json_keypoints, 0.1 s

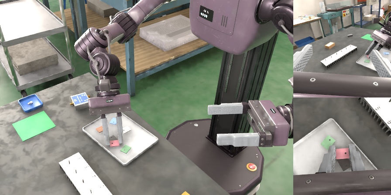R 609 99 20, 30 58 -75, 89 -46 0, 24. L 501 341 199, 77 -64 -7, -64 -74 -23, 110. Camera 891 603 617, -48 -62 -62, -79 62 0
{"right": {"points": [572.9, 28.6, 110.7, 589.4, 108.9, 20.3, 628.6, 88.4, 20.1]}, "left": {"points": [408.9, 418.0, 207.0, 459.6, 293.5, 183.7, 542.2, 389.4, 213.4]}}

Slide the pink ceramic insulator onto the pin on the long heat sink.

{"right": {"points": [574.8, 30.1, 120.8, 594.2, 108.9, 30.4, 628.1, 91.1, 30.2]}, "left": {"points": [408.9, 417.8, 207.0, 459.6, 293.3, 183.7, 542.1, 389.2, 213.5]}}
